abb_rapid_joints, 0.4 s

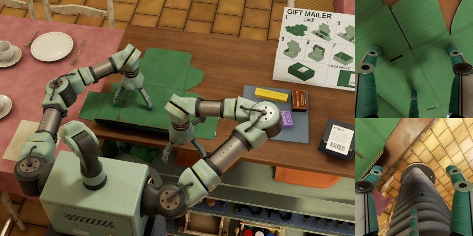R joints 116 44 -107 137 -105 97 42, 331 -188 86, -1 -4 -100, -96 -29 2, 142, tips 0 -79 147, 70 41 147, -69 40 147. L joints 83 13 -77 67 -142 121 14, 592 67 14, 0 0 -100, 100 5 0, 142, tips 0 82 147, 72 -41 146, -72 -41 146. Torso joints 291. Base. Camera -640 -411 1555, 60 15 -79, 21 -98 -3
T_ROB_R: MoveAbsJ [116.0,44.0,-106.5,136.9,-104.7,96.8,42.5], vmax, fine, tool0;
T_ROB_R: g_MoveTo 142.1;
T_ROB_R: Set_thumb [0.0,-79.2,147.0];
T_ROB_R: Set_index [69.9,40.6,146.7];
T_ROB_R: Set_middle [-68.9,39.7,146.7];
T_ROB_L: MoveAbsJ [83.1,12.8,-77.2,66.8,-142.1,120.9,14.0], vmax, fine, tool0;
T_ROB_L: g_MoveTo 142.1;
T_ROB_L: Set_thumb [0.0,82.3,146.5];
T_ROB_L: Set_index [71.5,-41.1,146.5];
T_ROB_L: Set_middle [-71.5,-41.4,146.2];
Set_torso [290.7];
Set_base [0.0,0.0,0.0];

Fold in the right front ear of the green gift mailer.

T_ROB_R: MoveAbsJ [111.4,44.0,-113.2,136.7,-117.7,91.4,44.7], vmax, fine, tool0;
T_ROB_R: Set_thumb [0.0,-83.0,146.5];
T_ROB_R: Set_index [70.5,41.1,146.6];
T_ROB_R: Set_middle [-70.5,40.8,146.7];
T_ROB_L: MoveAbsJ [81.3,11.6,-79.1,65.6,-143.0,120.3,14.1], vmax, fine, tool0;
T_ROB_L: g_MoveTo 134.3;
T_ROB_L: Set_thumb [0.0,74.2,149.5];
T_ROB_L: Set_index [56.5,-38.0,150.5];
T_ROB_L: Set_middle [-55.6,-36.4,151.2];
Set_base [0.0,-0.1,0.0];
